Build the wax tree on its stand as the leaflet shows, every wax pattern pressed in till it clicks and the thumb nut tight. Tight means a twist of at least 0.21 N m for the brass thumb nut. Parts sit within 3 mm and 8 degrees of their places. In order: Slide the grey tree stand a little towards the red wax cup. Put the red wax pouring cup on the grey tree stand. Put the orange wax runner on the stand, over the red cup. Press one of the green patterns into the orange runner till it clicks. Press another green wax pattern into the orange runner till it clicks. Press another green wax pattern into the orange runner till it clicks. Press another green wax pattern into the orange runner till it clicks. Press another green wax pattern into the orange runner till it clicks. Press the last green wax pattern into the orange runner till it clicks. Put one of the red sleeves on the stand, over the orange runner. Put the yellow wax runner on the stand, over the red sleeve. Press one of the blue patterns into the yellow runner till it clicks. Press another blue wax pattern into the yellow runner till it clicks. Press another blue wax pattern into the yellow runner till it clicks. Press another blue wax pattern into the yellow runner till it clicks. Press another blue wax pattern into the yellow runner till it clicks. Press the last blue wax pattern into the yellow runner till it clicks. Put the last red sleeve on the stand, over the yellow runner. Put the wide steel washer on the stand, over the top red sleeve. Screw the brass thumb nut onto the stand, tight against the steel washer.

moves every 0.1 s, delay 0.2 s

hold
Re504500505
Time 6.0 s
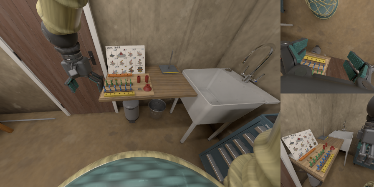C543 R440570336500600501400500493112e523453272

Re510501512
hold
hold
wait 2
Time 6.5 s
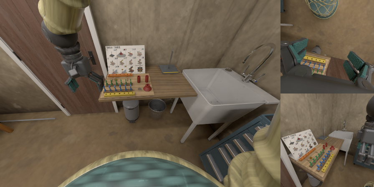C543 R441570336500600500400500493112e525453275

B500500496
B500500486
B500500474
B500500463
R501500500 B500500453
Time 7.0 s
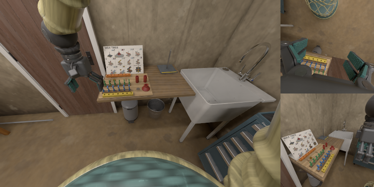C543 R441570336500600501400500493112e526453275

B500500443
R501500500 B500500436
R501499500 B500500431
R501499500 B500500426
B500500423
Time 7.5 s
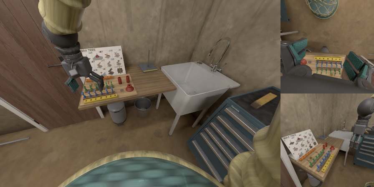C543 R441570336500600500400500493112e526453275

B500500423
R500500500 B500500424
B500500427
B500500433
B500500439
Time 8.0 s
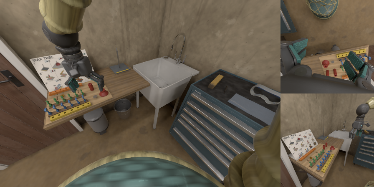C543 R441570336500600500400500493112e526453275

R499500499 B500500448
B500500457
B500500467
B500500478
R499500500 B500500490
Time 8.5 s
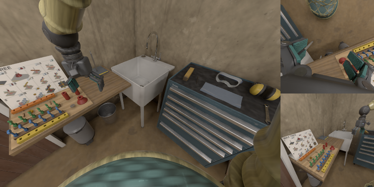C543 R441570336499600500400499493112e526453275

R498500499
hold
hold
hold
hold
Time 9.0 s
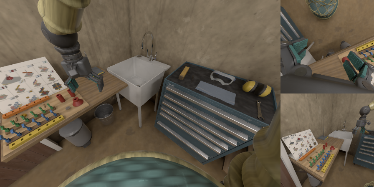C543 R440570336500600500400500493112e525453275

B504500500
B514500500
B525500500
B535500500
B545500500
B552500500
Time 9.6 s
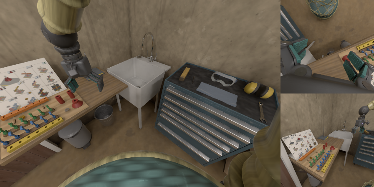C543 R440570336500600501400500493112e525453277

B559500500
B564500500
B565500500
B565500500
B562500500
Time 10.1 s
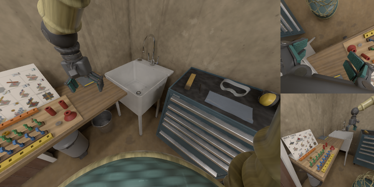C543 R440570336500600501400500493112e525453278

B559500500
B553500500
B545500500
B536500500
B525500500
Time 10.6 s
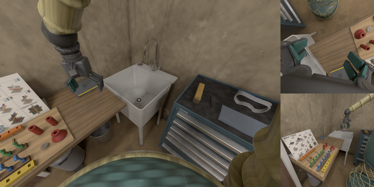C543 R440570335500600500400500493112e525453277

B513500500
B504500503
B501500509
B500500518
B499500527
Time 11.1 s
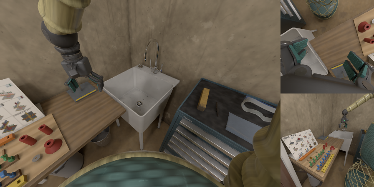C543 R440570336500600500400500493112e525453275

R499500500 B499500536
R499499498 B499500544
R499500499 B499500553
B500500559
R499500500 B500500565
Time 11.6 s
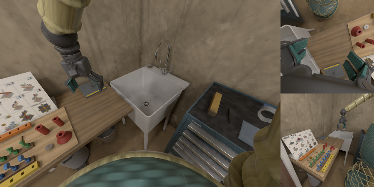C543 R440570335500600500400500493112e524453275

R499500500 B500500570
B500500575
B500500577
B500500580
B500500580
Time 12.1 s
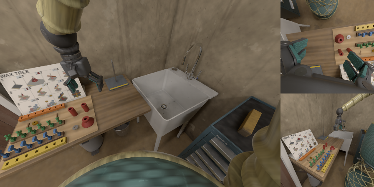C543 R440570335500600500400500493112e523453275

B500500580
B500500578
B500500576
B500500572
B500500568
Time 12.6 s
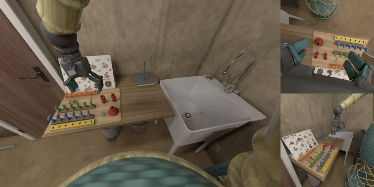C543 R440570335500600500400500493112e523453275

B500500561
B500500555
B500500547
B500500539
R501500500 B500500531
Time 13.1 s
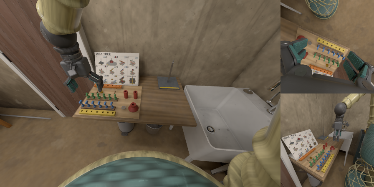C543 R440570335500600501400500493112e524453275

B500500522
B500500513
R501499500
hold
R501500500
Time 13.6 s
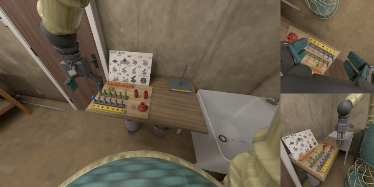C543 R440570335500600501400500493112e525453275

hold
hold
hold
R500501500
R500506500e500506500
R500513500e500514500
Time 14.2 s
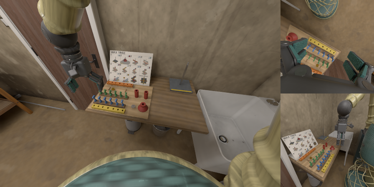C543 R440570336500600500400500493112e525453275

R500519500e500519500
R500524500e498521501
R500524500e498521501
R500522500e499521501
R500520500e500520500
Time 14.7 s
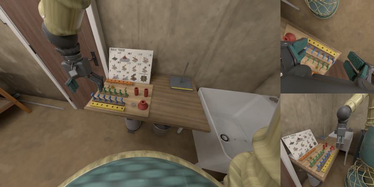C543 R440572336500600500400500493112e525454275

R500520499e500520500
R500519500e501519499
R500519500e500520500
R500519500e500520500
R500517500e501519499
